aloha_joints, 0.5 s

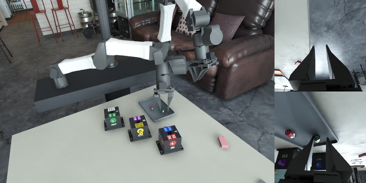R joints 52 77 17 77 122 80, 444 102 18, 49 -23 -84, 49 87 5, 27. L joints 1 11 110 41 91 17, 410 284 102, 32 2 -95, -26 96 -7, 24. Camera 982 -200 522, -79 27 -55, 37 92 -8
[0.019, 0.190, 1.914, 0.709, 1.593, 0.294, 0.33, 0.906, 1.350, 0.301, 1.348, 2.132, 1.391, 0.36]

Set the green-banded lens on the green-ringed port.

[0.019, 0.190, 1.914, 0.709, 1.593, 0.294, 0.33, 0.906, 1.344, 0.261, 1.370, 2.132, 1.394, 0.36]
